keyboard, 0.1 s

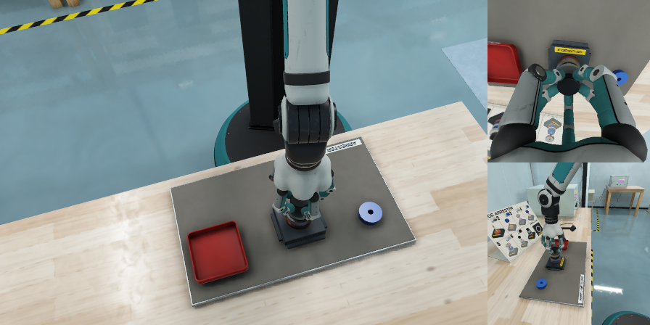R 52 714 362, 0 100 0, 83 0 -55, 32, tips 0 -24 146, 23 -7 146, 14 19 147, -14 20 146, -23 -7 146. Camera 833, -7 84 53, 100 8 0

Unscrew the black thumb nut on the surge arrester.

> q11 x15
